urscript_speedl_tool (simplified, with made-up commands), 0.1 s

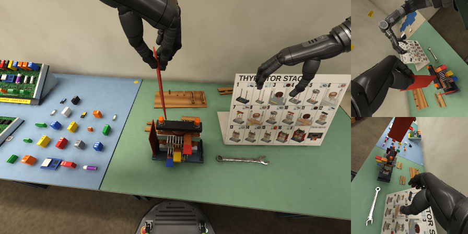R 286 257 304, -4 99 -10, -91 0 41, 70, tips 15 4 124, 21 89 125, 4 89 126, -12 89 122, -27 91 108. L -31 139 240, 2 97 22, -100 3 -5, 0, tips 16 -38 124, 21 -52 126, 4 -51 124, -13 -48 122, -27 -49 109. Base. Head 0 48. Camera 562, 0 79 62, 100 0 0

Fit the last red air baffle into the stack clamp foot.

right: speedl(in_tool([-0.087, -0.191, -0.031, -0.01, -0.19, 0.15]), a=5)
right: rq_move(70)
right: set_thumb([0.000, 0.000, 0.000])
right: set_index([0.000, 0.000, 0.000])
right: set_middle([0.000, 0.000, 0.000])
right: set_ring([0.000, 0.000, 0.000])
right: set_little([0.000, 0.000, 0.000])
left: speedl(in_tool([0.050, -0.223, 0.036, 0.04, -0.10, 0.29]), a=5)
left: rq_move(255)
left: set_thumb([0.000, 0.000, 0.000])
left: set_index([0.000, 0.000, 0.000])
left: set_middle([0.000, 0.000, 0.000])
left: set_ring([0.000, 0.000, 0.000])
left: set_little([0.000, 0.000, 0.000])
set_base([0.000, 0.000, 0.00])
set_head([0.00, 0.00])
